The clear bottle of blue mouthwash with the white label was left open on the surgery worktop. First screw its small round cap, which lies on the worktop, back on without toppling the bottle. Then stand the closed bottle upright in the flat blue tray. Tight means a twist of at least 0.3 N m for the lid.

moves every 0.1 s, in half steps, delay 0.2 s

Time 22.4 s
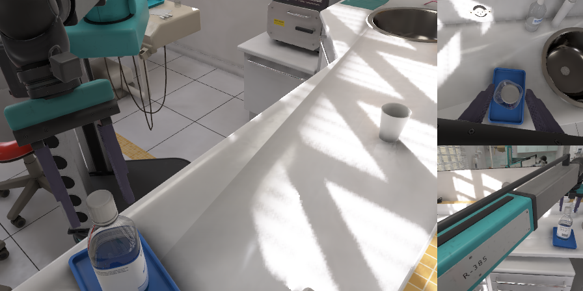C538 R455601341522592467416500446068e436541388

R486436522
R484422528
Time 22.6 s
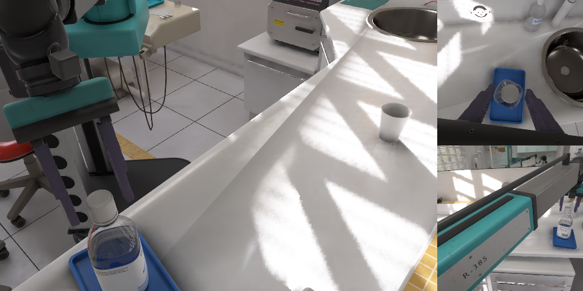C538 R455599341522592467416500446068e435539389

R484418528
R485426524
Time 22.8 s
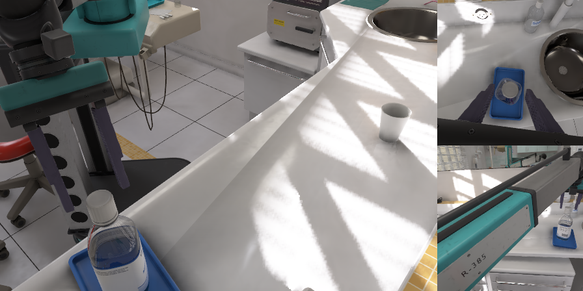C538 R453593343522592467416500446068e434534391

R488444519
R491464511
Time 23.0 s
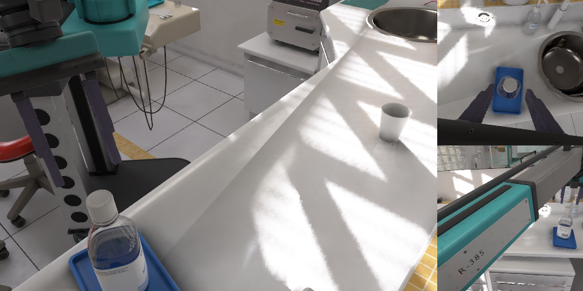C538 R451582347522592466416500446068e432523395

R496482505
hold
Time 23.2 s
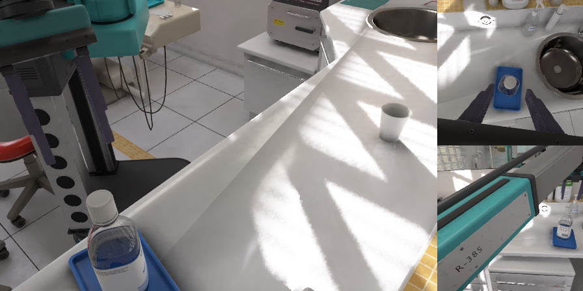C538 R450577349522592466416500446068e431520396

hold
hold
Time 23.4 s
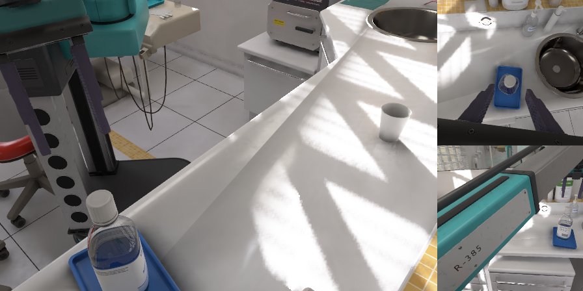C538 R450575349522592467416500446068e431519396

hold
hold
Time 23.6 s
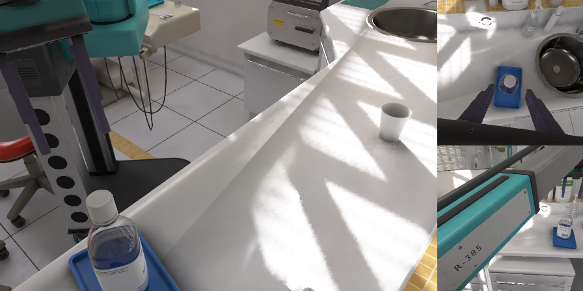C538 R450575349522592467416500446068e431519396

hold
hold
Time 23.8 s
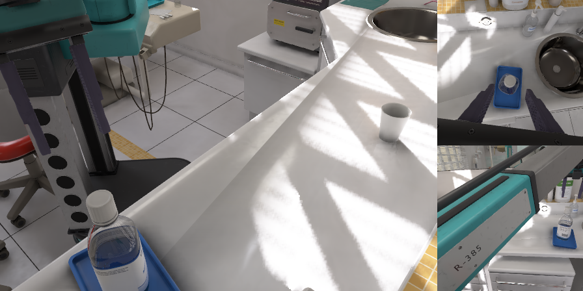C538 R450575349522592467416500446068e431519396

hold
hold
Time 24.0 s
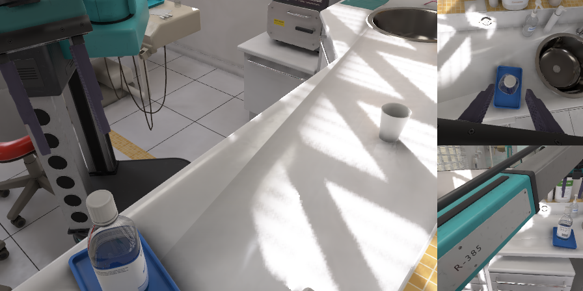C538 R450576349522592467416500446068e431519396

hold
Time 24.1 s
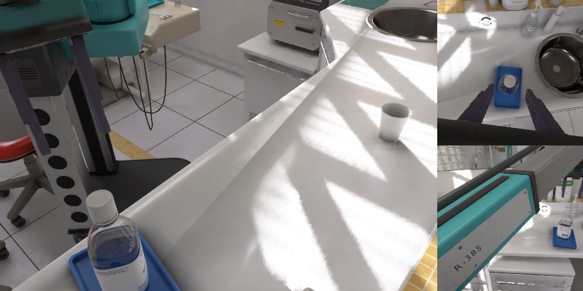C538 R450576349522592467416500446068e431519396

R500500500
done
